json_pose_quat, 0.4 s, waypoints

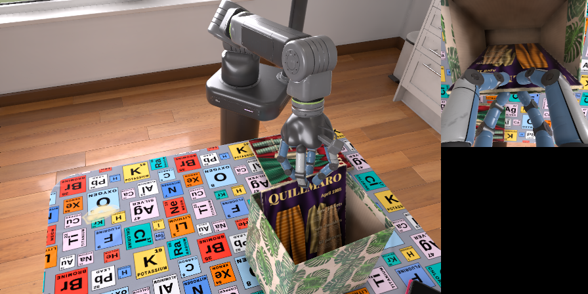R 565 418 265, 18 20 -96, 8 -98 -19, 24, tips 0 -21 145, 19 -4 143, -1 18 144, -21 0 145. Camera 1099 506 817, -65 -35 -67, -48 88 0
{"arm": {"position": [0.565, 0.418, 0.265], "rotation": [0.098, -0.990, -0.031, -0.095], "gripper": 0.024, "thumb": [0.000, -0.021, 0.145], "index": [0.019, -0.004, 0.143], "middle": [-0.001, 0.018, 0.144], "ring": [-0.021, 0.000, 0.145]}}

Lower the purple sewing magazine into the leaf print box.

{"arm": {"position": [0.527, 0.372, 0.328], "rotation": [0.099, -0.990, -0.031, -0.094], "gripper": 0.050, "thumb": [0.000, -0.032, 0.146], "index": [0.032, -0.001, 0.146], "middle": [0.000, 0.033, 0.147], "ring": [-0.035, 0.000, 0.147]}}
